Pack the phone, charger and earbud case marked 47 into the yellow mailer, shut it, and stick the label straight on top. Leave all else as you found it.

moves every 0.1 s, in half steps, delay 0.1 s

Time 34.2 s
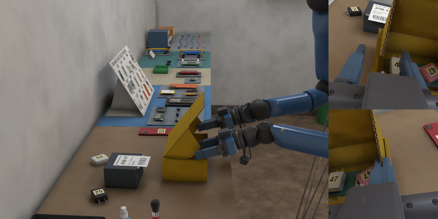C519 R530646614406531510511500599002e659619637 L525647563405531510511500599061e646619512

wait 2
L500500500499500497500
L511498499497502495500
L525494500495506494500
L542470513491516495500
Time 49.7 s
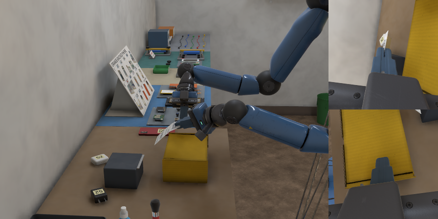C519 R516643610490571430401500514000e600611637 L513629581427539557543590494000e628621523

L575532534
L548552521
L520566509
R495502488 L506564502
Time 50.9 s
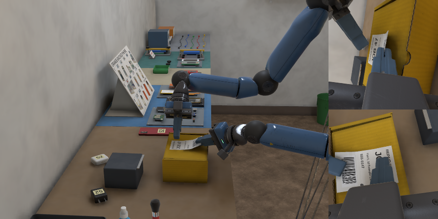C519 R509647590489571430401499516000e596609630 L528649587427538557543590495000e642620516

hold
R500498500
hold
L502498501
R500498500
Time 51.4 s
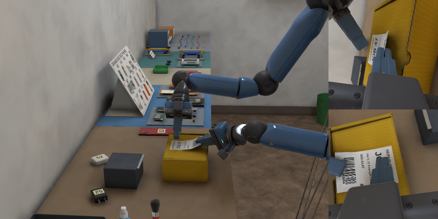C519 R509646590488571430401499516000e596609630 L528649587427538557543590495000e642620516

hold
hold
R500500500 L503500499500500500512
R502510501
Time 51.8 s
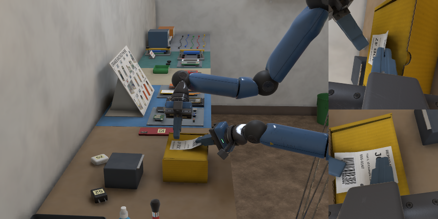C519 R509646590488571430401499516000e596609630 L528649587427538556543590495000e642620516

R504522501500498500500
R502524501 L500498500
R500518500500500500500
R500510500
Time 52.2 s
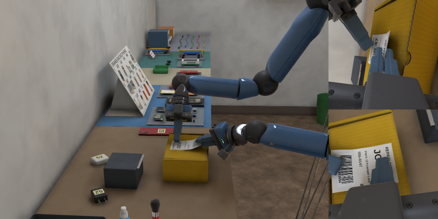C519 R510650591489571430401499515000e596609630 L529649587427538556543590495012e642620516

L502500501
L509500499
L519498493
L531494476
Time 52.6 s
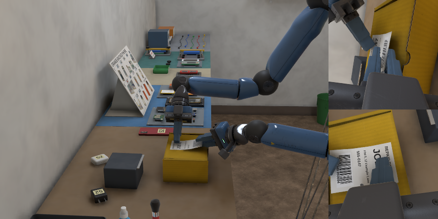C519 R509650591489570430401499515000e596609631 L530649587427538556543590495012e643620516

L536490453
L524484417498500499500
R503504499 L509480394
R503494499 L502480408
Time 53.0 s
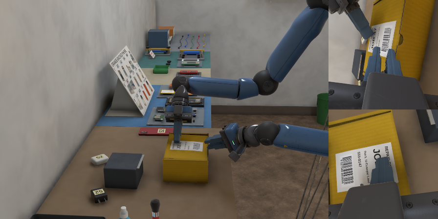C519 R509650591489570430401499515000e596609631 L536646575427539556544590494012e653618514

R511482499 L499486437
R539486496 L498492468
R566500492
R551514493
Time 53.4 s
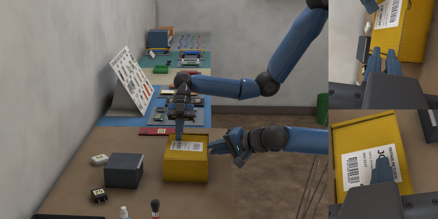C519 R513648590489571430401499515000e600611630 L536643561427539556544590494012e659617520

R518520497
R500516500 L500500500502500501500
hold
L498502499500500500500
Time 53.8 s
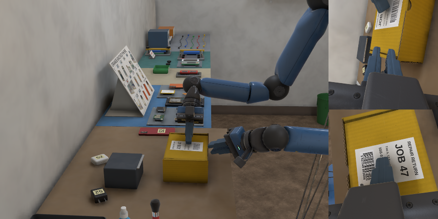C519 R520651589489570430401499515000e606614630 L537643561427538557543590495012e659617520

R497504501
R500492500
R506482500
R537486497
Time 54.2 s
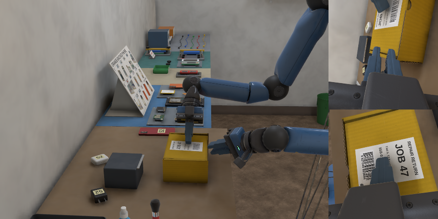C519 R520650589489570430401500515000e606614630 L537643561427538557543590495012e659617520

R561500492
R548514494
R518520497
R501514498
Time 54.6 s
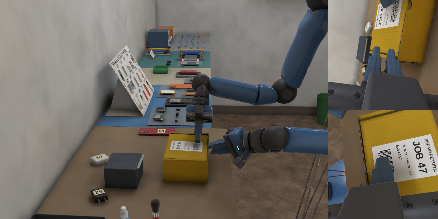C519 R529650588489571430401499515000e615617630 L537643561427538557543590495012e659617520

hold
hold
hold
hold
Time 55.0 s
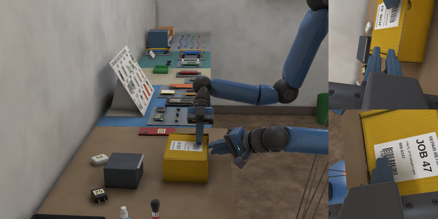C519 R529651588489570430401499515000e615617630 L537643561427538557543590495012e659617520

hold
hold
L496502499
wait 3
R497480501500500500540 L496492486500500500540
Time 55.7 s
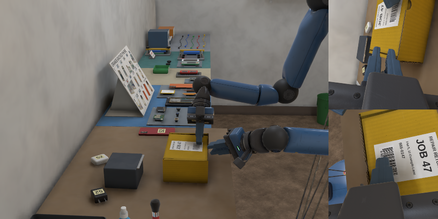C519 R529651588489570430401500515000e615617630 L537643560427538557543590495012e659617520

R497456510500500500540 L495480471500500500540
R492442546500500500540 L492466451500500500540
R490440585500500500540 L492458439500500500540
R487446607500500500540 L495464448498500499540
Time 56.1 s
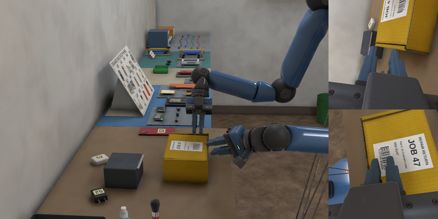C519 R528642595489570430401499515020e614617631 L535638552427538557543590495031e658617524

R486456611500500500540 L496476465500500500540
R488468591500500500540 L497488484500500500540
R493478563500500500538 L497496495500500500540
R497488530 L501500498500500500540
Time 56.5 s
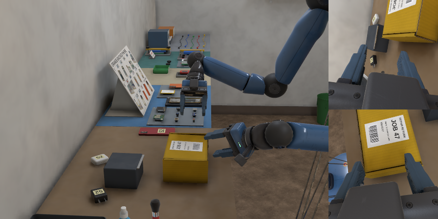C519 R525633617488570430401499516078e607614638 L535633546427539557543590494062e656618528

hold
hold
hold
hold
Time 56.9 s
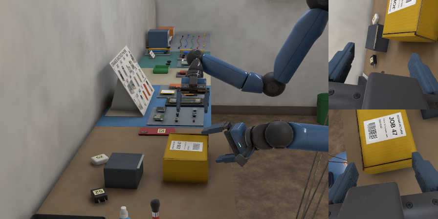C519 R525632619489570430401499515094e606613640 L535633545427538557543590494094e656618528

hold
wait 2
L502498501
hold
R500500500
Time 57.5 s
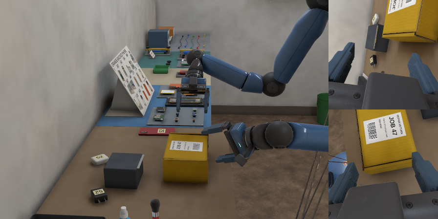C519 R525632619489570430401499515094e606613640 L535633546427539557543590494094e656618528

hold
hold
hold
hold
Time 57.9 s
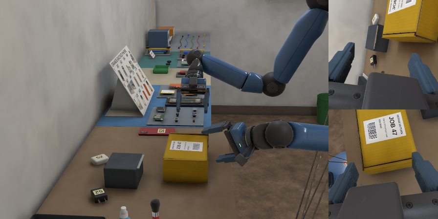C519 R525632619489570430401499515094e606613640 L535633546427539557543590494094e656618528

hold
hold
hold
hold
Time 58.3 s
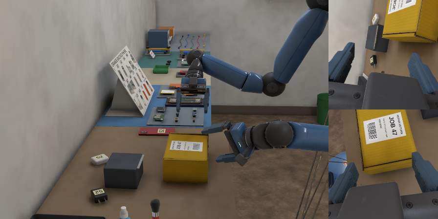C519 R525632619489570430401499515094e606613640 L535633546427539557543590494094e656618528

done
